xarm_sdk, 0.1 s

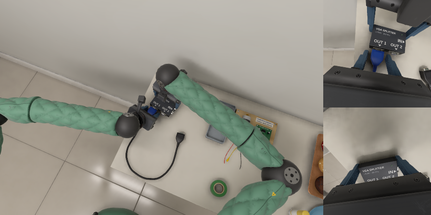R 744 -289 20, -1 0 -100, -53 -85 0, 99. L 684 -224 18, 54 -34 -77, -53 -85 0, 50. Camera 340 -285 963, 36 2 -93, 4 -100 0
right.set_servo_cartesian([744.0, -288.6, 20.1, 179.8, 0.4, -32.0])
right.set_gripper_position(768)
left.set_servo_cartesian([684.4, -224.1, 18.5, 179.7, -39.8, -31.7])
left.set_gripper_position(386)

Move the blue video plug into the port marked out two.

right.set_servo_cartesian([743.8, -288.9, 19.4, 179.8, 0.3, -32.0])
right.set_gripper_position(657)
left.set_servo_cartesian([684.3, -224.2, 18.6, 179.9, -40.0, -32.1])
